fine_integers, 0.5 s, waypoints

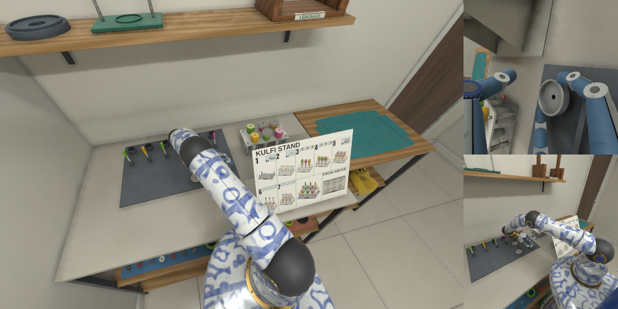R 521 41 58, -39 -74 -55, 26 48 -84, 65, tips 0 -45 147, 29 16 150, -37 22 148. Base. Head -14 50. Camera 15 133 764, 62 -15 -77, -23 -97 0
52093,4114,5802,-6308,-25030,13532,6461,0,-4486,14678,2851,1627,14996,-3740,2169,14804,0,0,0,-2367,8775

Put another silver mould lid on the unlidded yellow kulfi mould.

54223,3873,6624,-9304,-25962,9563,6255,0,-4492,14676,2712,1643,14977,-3606,2058,14789,1,-19,-1,-2370,8772
